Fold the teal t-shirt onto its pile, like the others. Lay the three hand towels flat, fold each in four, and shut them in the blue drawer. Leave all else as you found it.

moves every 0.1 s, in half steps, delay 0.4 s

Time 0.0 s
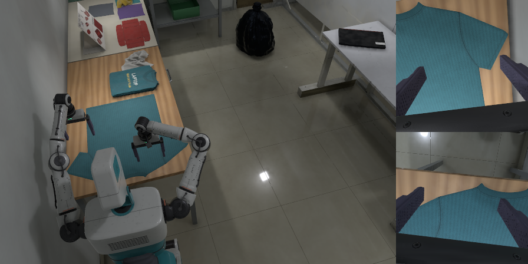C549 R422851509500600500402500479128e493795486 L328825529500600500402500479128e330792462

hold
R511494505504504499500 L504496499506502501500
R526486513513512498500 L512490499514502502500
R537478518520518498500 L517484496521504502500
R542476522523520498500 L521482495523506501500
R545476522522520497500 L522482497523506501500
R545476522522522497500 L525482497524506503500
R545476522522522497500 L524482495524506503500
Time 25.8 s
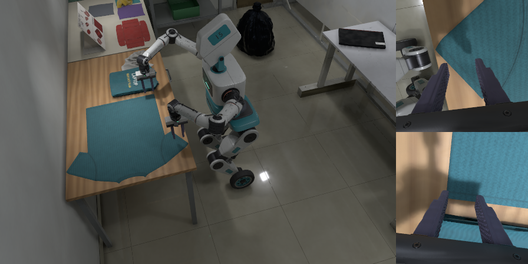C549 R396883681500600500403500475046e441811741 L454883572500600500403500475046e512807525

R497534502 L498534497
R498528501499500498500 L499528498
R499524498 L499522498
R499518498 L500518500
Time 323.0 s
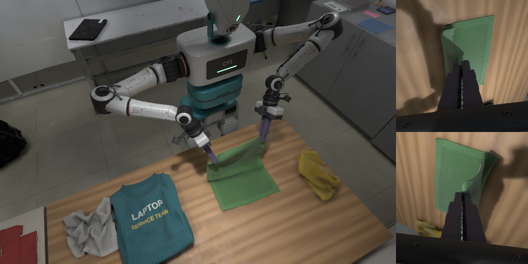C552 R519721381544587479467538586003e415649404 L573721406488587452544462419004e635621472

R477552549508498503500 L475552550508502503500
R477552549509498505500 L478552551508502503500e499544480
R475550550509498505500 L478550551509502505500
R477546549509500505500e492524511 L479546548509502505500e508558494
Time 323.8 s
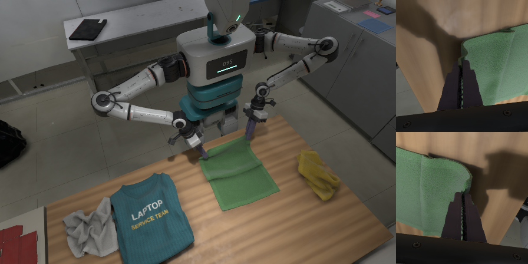C552 R508745403540591491463525590003e410658408 L563746428481591463544475414004e637642464

R491524522505500502500e499514503 L491524522505500502500e501530502
R493520517504500503500 L493520517504500503500e503528505
R494512510 L495512509e504516505
R498506505503500501500 Le501506502
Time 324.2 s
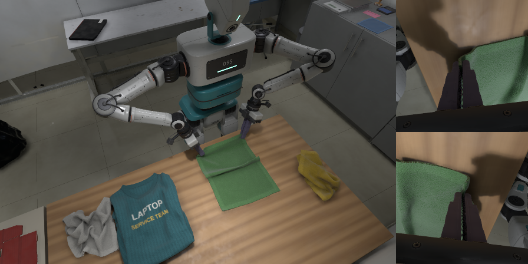C552 R505754412539592497462519590003e410662410 L559754437478592468543480412004e639655464

hold
hold
R500500500
R503490492500500500500 L504490494
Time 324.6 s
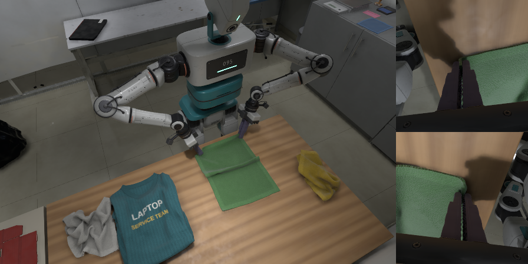C552 R503758416538593498461517591004e410664410 L557758441477593471544483412004e639661464

R511470477496500500500 L509468478496500497500
R517454463492500497500 L516450464494500496500
R518448456492502497500 L520446459494498496500
R519446453494502496500 L521444456492498497500
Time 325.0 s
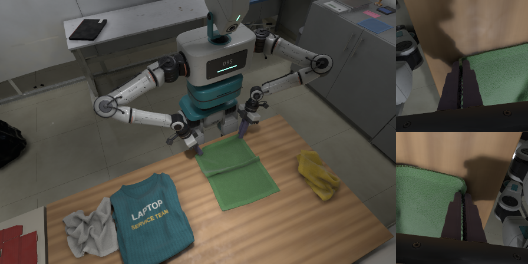C552 R503758416537593499461516591003e410664410 L557758441477593471544483412004e639661464

R522442454492502497500 L520442455492498497500
R520440455491502495500 L521440452494500496500
R522438454491502495500 L522438449493500495500
R522436449489502496500 L524436448491498495500e496440520
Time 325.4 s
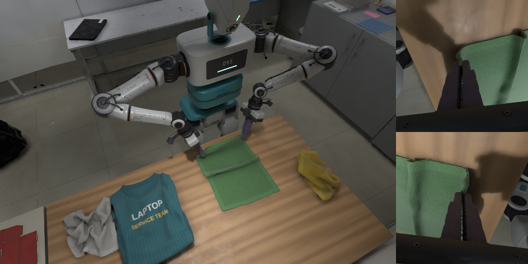C552 R506748408539592495462521590003e409662410 L561748433479592466544478413004e640651466

R525432446489502496500 L525434446489498496500
R528428442489502496500 L527430440490498494500
R529424437489502496500 L528424438490498494500
R529422432488502494500 L530420434488498494500
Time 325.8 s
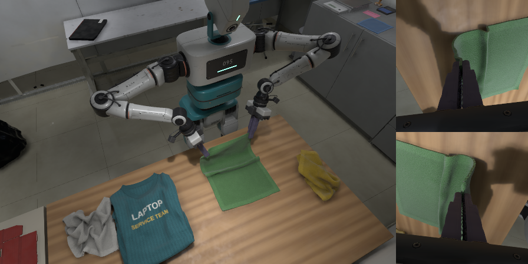C552 R511735397541590488464528589003e409659410 L566734422482590461544472415004e640639469

R531418432487502495500e521474479 L531418432488498494500
R531416432488502497500e524470475 L532418429490498494500
R532418429489502496500e530470474 L532418429490496494500
R532420429488502494500 L532420429488496494500
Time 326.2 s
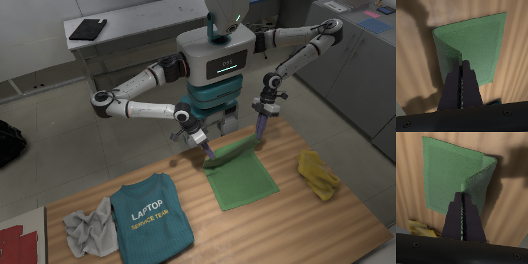C552 R517718384544588481466536587003e413656406 L572718409486588454544464418004e639627474

R532422429487504495500 L533422431488498494500e489478505
R531426432487504495500 L531426432488498494500e487480500
R529432432488502494500 L530432434488498494500e486486494
R529438435488502494500 L529436437488498494500
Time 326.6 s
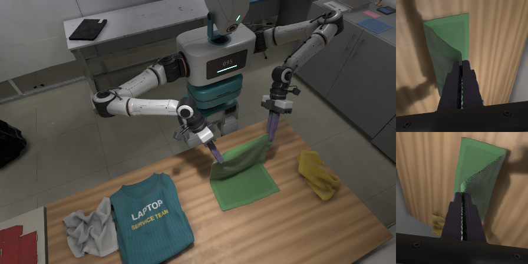C552 R524700369546585473469544584003e418650400 L579700394491585447544456422004e637620478

R528440438488502497500 L529440437490498494500
R528444438488504497500 L528446440490498494500
R528446438489504496500 L528446438490498494500
R526448439489502496500 L528446440491498495500e480492481
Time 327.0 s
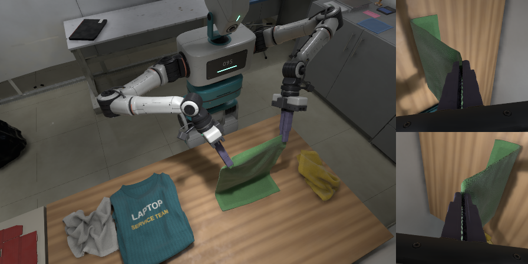C552 R531684354548581466472552581003e426645396 L586684379495580441543448426004e635616477

R526448439489502496500 L528448440491498495500
R527450440489502496500 L527450440488496494500
R526452443489502496500 L526454443488496494500
R524456444489504496500 L527458445490498494500
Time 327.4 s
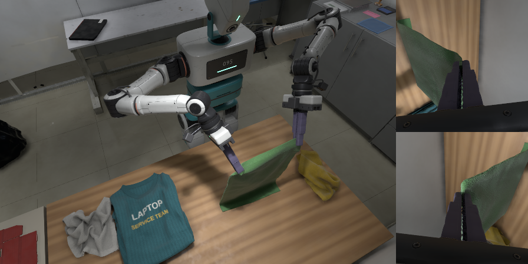C552 R537672340549577459474558577003e434641391 L592672365499577436541442430004e632615474

R523460447489504496500 L525460446491498495500
R522466449489502496500 L524466448491498495500e478500477
R521472452488502497500 L522472454490498494500
R519476457489502496500 L519474457490498494500
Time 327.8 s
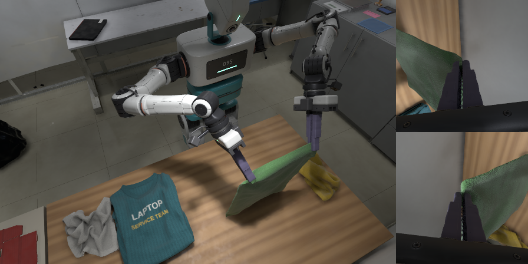C552 R543661327550572453476564573003e443638388 L598662353503572431540436435004e627615468

R518480460492502497500 L518478460491498495500
R517482463492502497500 L517482463494498496500
R517484465493502499500e524490499 L517486465494498496500
R515486466495502498500 L515486466
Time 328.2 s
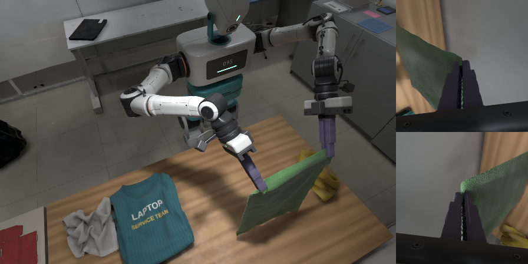C552 R548655317551568447479570569003e451635386 L603655342507568427538430439004e622616463

R512486470495502498500 L514486469494498496500
R513492472492502497500 L513490472494498496500
R512492474 L512492474494500496500
R507496479495500498500 L511494481495500498500
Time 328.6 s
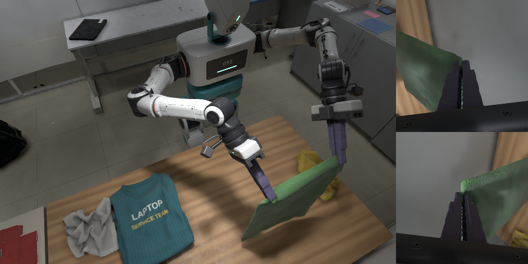C552 R552651308551564443481573565003e457634385 L606651334510564424537427443004e619618458

hold
L501498497
R498498501498502501500
hold
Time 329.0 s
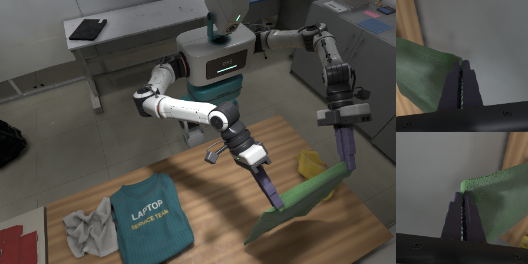C552 R554649303552561441482576563003e462633385 L609649328511561422536424446004e615621454

hold
hold
hold
hold
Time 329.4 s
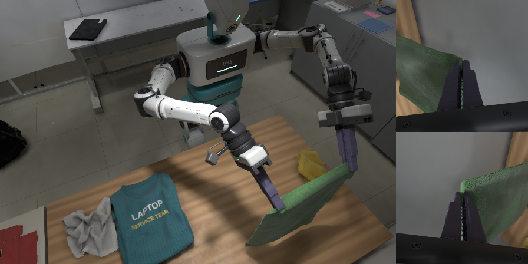C552 R555649302552560439483577562003e463634385 L610649327511561421536423446004e615621453

hold
hold
hold
hold
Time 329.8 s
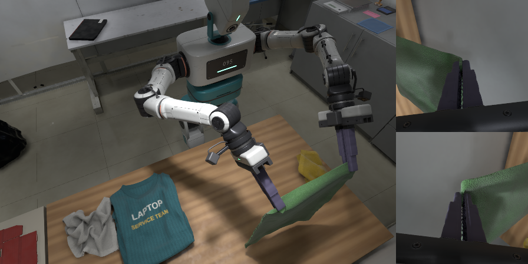C552 R555649302552560439483577562003e463634385 L610649327511561421536423446004e615621453

hold
hold
hold
hold
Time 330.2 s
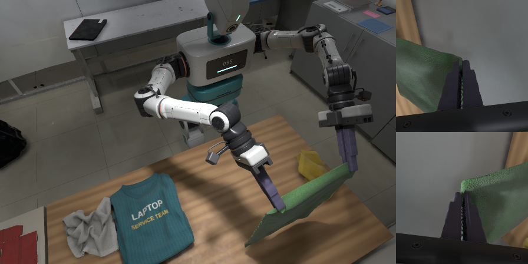C552 R555649302552560439483577562003e463634385 L610649327511561421536423446004e615621453

hold
hold
hold
hold
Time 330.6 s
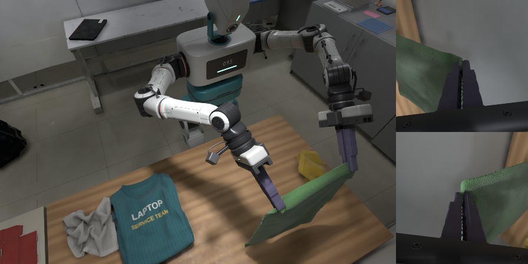C552 R555649302552560439483577562003e463634385 L610649327512561421536423446004e615621453

hold
hold
hold
hold
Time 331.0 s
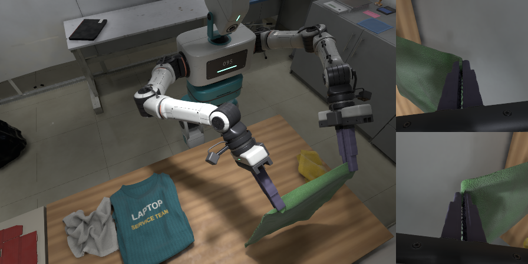C552 R555649302552560439483577562003e463634385 L610649327512561421536423446004e615621453

hold
hold
hold
hold
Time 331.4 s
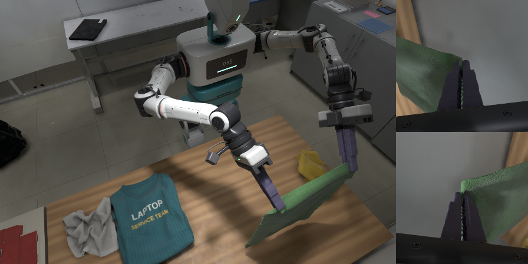C552 R555649302552560439483577562003e463634385 L610649327511561421536423446004e615621453

hold
hold
hold
hold
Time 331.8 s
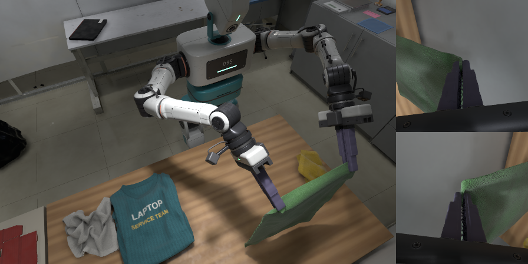C552 R555649302552560439483577562003e463634385 L610649327511561421536423446004e615621453

hold
hold
hold
hold
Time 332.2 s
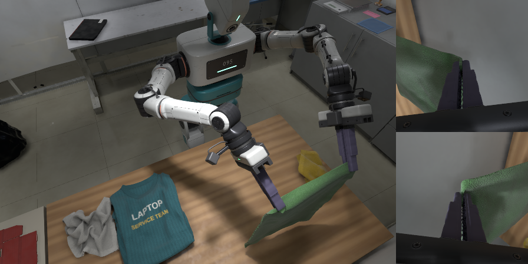C552 R555649302552560439483577562003e463634385 L610649327511561421536423446004e615621453

hold
R499516503502500499500 L497518504503500501500
R497534508504498500500 L495534509
R493542512505498502500 L494542514504500503500e515500508
